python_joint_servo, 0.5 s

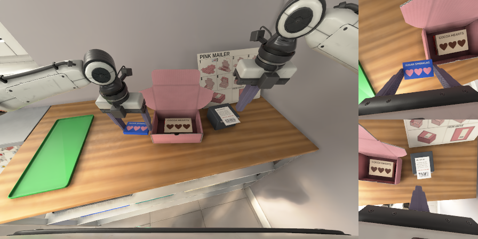R joints 92 47 -72 105 89 -104 58, 472 -220 1062, 14 0 -99, 0 -100 0, 0. L joints 86 45 -82 112 84 -92 64, 451 172 972, 12 -3 -99, -3 -100 3, 98. Torso joints 386. Base. Head 0 48. Camera 149 0 1353, 67 0 -74, 0 -100 0
right.servo_j([1.598, 0.820, -1.256, 1.837, 1.559, -1.819, 1.004])
right.gripper.move(0.000)
left.servo_j([1.503, 0.782, -1.427, 1.949, 1.466, -1.603, 1.123])
left.gripper.move(0.098)
torso.move(0.386)
base.move(0.000, 0.000, 0.000)
head.move(-0.001, 0.839)

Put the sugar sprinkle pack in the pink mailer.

right.servo_j([1.591, 0.822, -1.259, 1.843, 1.554, -1.811, 1.005])
left.servo_j([1.549, 0.344, -1.441, 1.594, 1.418, -1.618, 1.206])
left.gripper.move(0.088)
torso.move(0.390)
head.move(-0.002, 0.837)
